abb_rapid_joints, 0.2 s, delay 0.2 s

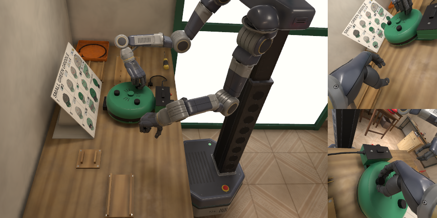R joints -7 37 4 52 30 -108 -117, 470 -86 123, 0 0 -100, -58 81 -1, 22, tips 14 26 124, 24 63 125, 6 64 125, -10 40 65, -22 39 59. L joints 23 15 5 92 34 -93 -67, 456 279 163, 0 0 -100, -72 70 0, 41, tips 15 -19 125, 24 -74 125, 6 -75 125, -10 -40 66, -21 -39 59. Torso joints 742. Base. Camera 613 1087 1092, -17 -70 -69, -98 17 8
T_ROB_R: MoveAbsJ [-7.1,37.5,4.4,52.5,29.6,-108.2,-116.7], vmax, fine, tool0;
T_ROB_R: g_MoveTo 22.0;
T_ROB_R: Set_thumb [14.3,26.2,124.0];
T_ROB_R: Set_index [23.8,62.7,125.1];
T_ROB_R: Set_middle [6.3,63.7,124.8];
T_ROB_R: Set_ring [-10.0,40.3,65.3];
T_ROB_R: Set_little [-21.5,39.2,58.9];
T_ROB_L: MoveAbsJ [23.4,15.0,5.1,91.6,33.8,-93.0,-66.8], vmax, fine, tool0;
T_ROB_L: g_MoveTo 40.8;
T_ROB_L: Set_thumb [15.0,-18.8,124.5];
T_ROB_L: Set_index [23.8,-74.4,125.1];
T_ROB_L: Set_middle [6.5,-74.8,125.4];
T_ROB_L: Set_ring [-9.8,-40.3,66.1];
T_ROB_L: Set_little [-21.5,-38.9,59.4];
Set_torso [741.9];
Set_base [0.0,0.0,0.0];

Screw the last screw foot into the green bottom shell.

T_ROB_R: MoveAbsJ [-10.1,25.2,13.2,70.8,31.7,-96.1,-89.2], vmax, fine, tool0;
T_ROB_R: g_MoveTo 6.2;
T_ROB_R: Set_thumb [16.3,34.2,123.0];
T_ROB_R: Set_index [23.0,57.9,123.5];
T_ROB_R: Set_middle [6.3,60.1,123.4];
T_ROB_R: Set_ring [-10.0,40.3,61.0];
T_ROB_R: Set_little [-20.5,40.2,55.9];
T_ROB_L: g_MoveTo 41.1;
T_ROB_L: Set_thumb [15.1,-19.2,124.1];
T_ROB_L: Set_index [23.8,-74.6,125.2];
T_ROB_L: Set_middle [6.4,-74.4,126.2];
T_ROB_L: Set_ring [-9.9,-40.4,66.0];
T_ROB_L: Set_little [-21.2,-38.8,59.8];
